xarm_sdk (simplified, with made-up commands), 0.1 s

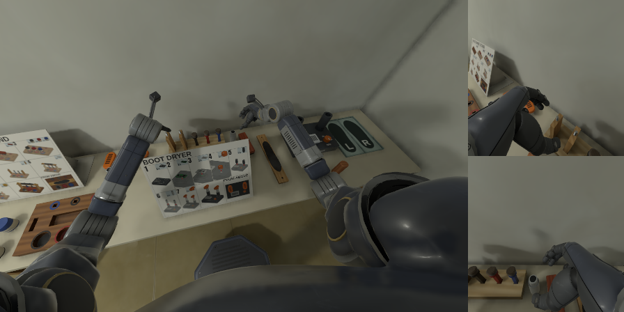R 632 -180 219, 16 55 -82, 96 -30 -1, 62, tips 15 8 124, 24 85 125, 6 85 125, -10 40 66, -21 39 60. L 632 183 259, 49 -30 -82, -52 -85 0, 63, tips 15 -8 124, 24 -85 126, 6 -86 125, -10 -40 66, -21 -39 60. Base. Camera 104 -18 744, 54 -13 -83, -23 -97 0
right.set_servo_cartesian([632.5, -180.0, 218.9, -179.6, -34.8, 72.6])
right.set_gripper_position(546)
right.move_thumb(14.7, 8.3, 124.3)
right.move_index(23.8, 84.7, 125.4)
right.move_middle(6.2, 85.4, 125.2)
right.move_ring(-9.9, 40.1, 66.3)
right.move_little(-21.0, 38.9, 59.6)
left.set_servo_cartesian([632.2, 182.9, 259.5, 179.9, -34.9, -31.3])
left.set_gripper_position(556)
left.move_thumb(15.1, -7.7, 124.3)
left.move_index(24.0, -85.3, 125.5)
left.move_middle(6.1, -85.7, 125.3)
left.move_ring(-9.8, -40.4, 65.6)
left.move_little(-21.4, -38.6, 59.6)
base.move(0.0, 0.0, 0.0)

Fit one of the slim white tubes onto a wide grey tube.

right.set_servo_cartesian([635.0, -178.3, 209.2, -179.6, -34.8, 72.6])
right.set_gripper_position(532)
right.move_thumb(14.7, 10.4, 124.3)
right.move_index(23.8, 84.5, 125.4)
right.move_middle(6.2, 84.4, 125.2)
right.move_ring(-10.0, 40.4, 65.8)
right.move_little(-20.7, 38.9, 59.6)
left.set_servo_cartesian([632.1, 184.0, 259.3, 179.8, -35.0, -31.3])
left.move_thumb(15.2, -7.6, 124.3)
left.move_index(24.0, -85.5, 125.5)
left.move_middle(6.1, -85.9, 125.0)
left.move_ring(-9.8, -39.9, 66.2)
left.move_little(-21.2, -38.6, 59.7)
